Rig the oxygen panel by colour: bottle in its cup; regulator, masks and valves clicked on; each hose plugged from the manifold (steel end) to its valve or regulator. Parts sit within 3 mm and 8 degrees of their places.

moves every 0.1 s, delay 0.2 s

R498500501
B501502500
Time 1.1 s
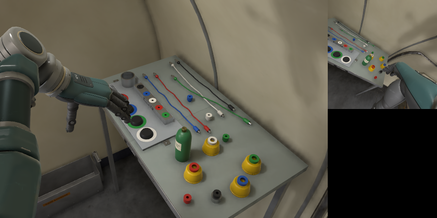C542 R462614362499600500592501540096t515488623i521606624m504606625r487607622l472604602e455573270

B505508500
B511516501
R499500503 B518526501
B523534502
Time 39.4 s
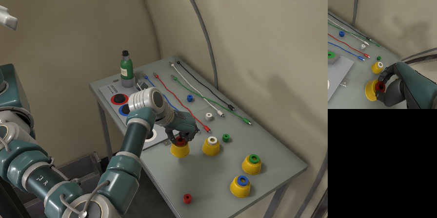C542 R509672402500600501593499536023t515528624i523565625m506567625r490542556l478542551e466631312

R462500548
R462500549e521485552
R462500548
R462500548
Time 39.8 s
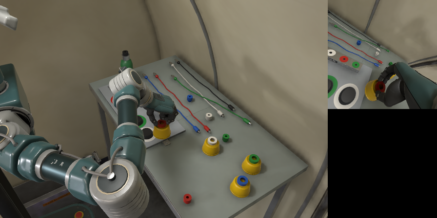C542 R495672422500600500593500536023t514528624i523565625m506567625r490542556l478542551e476626330

R462500548
R462501548501500501500
R462502548
R462502548
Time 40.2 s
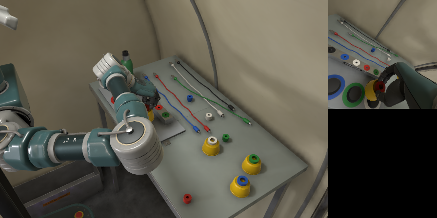C542 R480673441500600500593500536023t514528624i523565625m506567625r490542556l478542551e483621354

R462503548
R462504548
R464506545
R468507541
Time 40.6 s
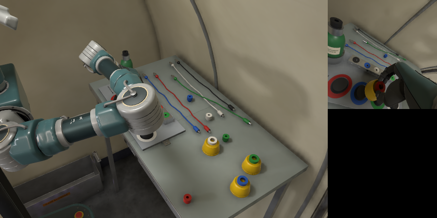C542 R466673461500600500593500536023t514528624i523565625m506567625r490542556l478542551e482619380

R476509530
R483511520
R491508510
hold
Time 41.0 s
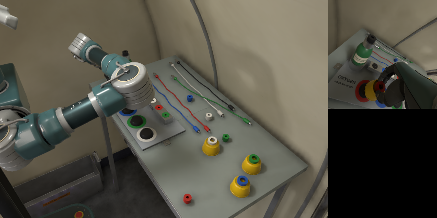C542 R453676478500600500593500536023t514528624i523565625m506567625r490542556l478542551e477619400

hold
hold
hold
hold
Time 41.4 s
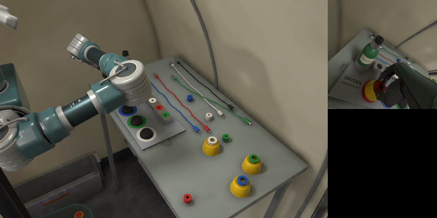C542 R452679480500600500593500536023t514528624i523565625m506567625r490542556l478542551e475620404

R499500499
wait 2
R500500500
hold
R499500500
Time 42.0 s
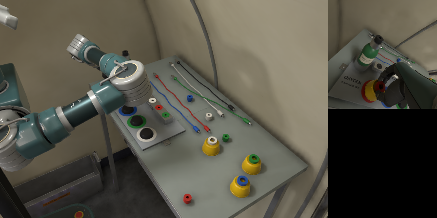C542 R452679480500600501593500536023t514528624i523565625m506567625r490542556l478542551e475620403

R499502500
R500505500501500499500
R501507499
R502507498
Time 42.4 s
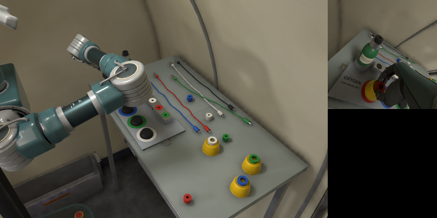C542 R452679480500600501593500536023t514528624i523565625m506567625r490542556l478542551e475620403

R502505499
R500504500
R499506500
R498510500
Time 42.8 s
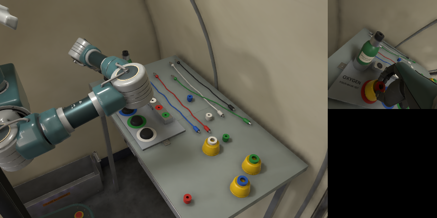C542 R453682480501600501593499536023t514528624i523565625m506567625r490542556l478542551e476622403

R499513500
R499514500
R499514500
R499518499
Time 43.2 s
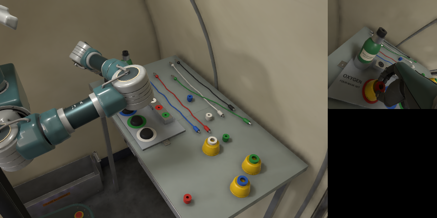C542 R453685480501600501593499536023t514528624i523565625m506567625r490542556l478542551e476624403

R499519499t502514496r500501500
R500519499
R500516499
R499510499
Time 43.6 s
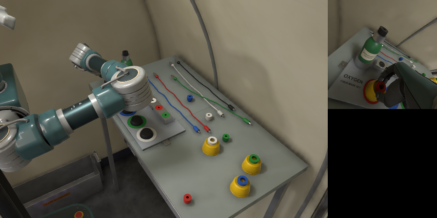C542 R453686480502600503593498536024t514527624i523564625m506566624r490542556l478542551e476624403

R499504498
R499500498
R499498498
R499498499
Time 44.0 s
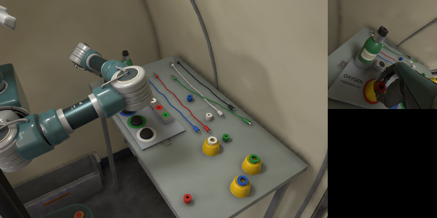C542 R453686480501600502593498536024t514527624i523564625m506566624r490543556l478542551e476624403

R499498499
hold
hold
R499499499t500506499i500497499m500497499
R499500499t500499500i500499500m500499500
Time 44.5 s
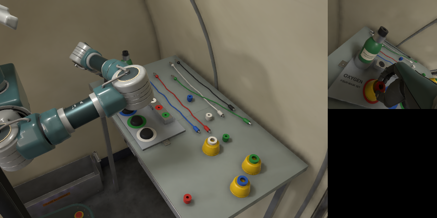C542 R453686480501600501593499536024t515527624i524565625m506567625r490543556l478542551e476624403

Ri500501500m500501500
R500497498t500499500i500502500m500502500
R503489495t500498500i500503500m500503500
R509481490t500497500i500503500m500503500
R521484478500501500500t500494500i500508500m500506500r500498503l501498502
R533491467500502500500r500497504l501497503
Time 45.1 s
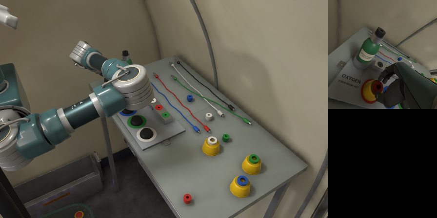C542 R454683479501600501593499536029t515525624i524567625m506569625r490543556l478542551e477623402

R540497459500502500500r500498507l500498505
R541498458499502500500
R541498458499502500500r500500504l500500503
R541498459499502500500r500500502
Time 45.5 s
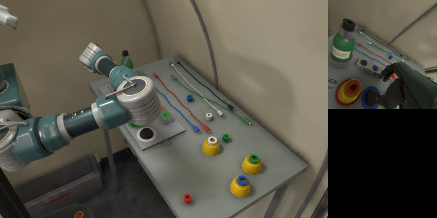C542 R467679465501600502594499534040t515519624i524575625m506574625r490540561l478539555e482621386

R540498458500502500500r500500502l501500502
R541498458500502499500r500500502
R541498458499502499500l501500502
R541498459499502500500
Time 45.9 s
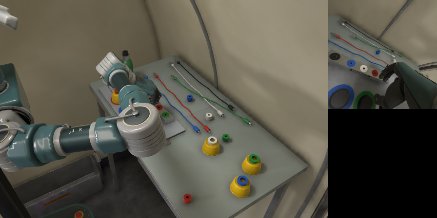C542 R484679447500600501595500531041t515519624i524575625m506575625r490540565l478539558e484622363

R541498460499502500500l500500501
R541498459500502500500e487507456
R540498459500502500500e485506458
R541498458500503499500e484506461
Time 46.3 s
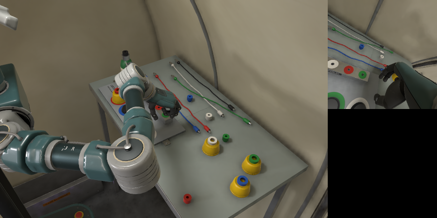C542 R501678430500600500596500529041t515519624i524575625m506575625r490540566l479539559e481625342

R541498458
R541498459499502500500
R541498459499502500500
R541498459499503500500
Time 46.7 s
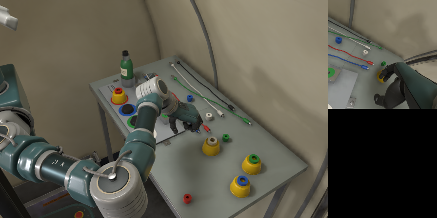C542 R518678413500600501597499526041t515519624i524575625m506575625r490540566l479539559e475628326

R541498459
R541498459500502499500
R541498459500502499500
R540497459500502500500e495501493
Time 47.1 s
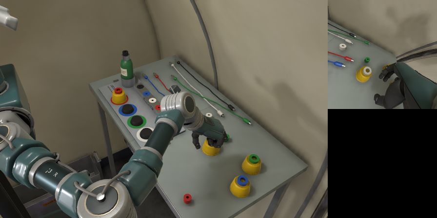C542 R534677395500600500597500523041t515519624i524575625m506575625r490540566l479539559e470631318

R538498462500502500500e498500497
R534500465e500502499
R526505474499502499500e501503501
R517508482
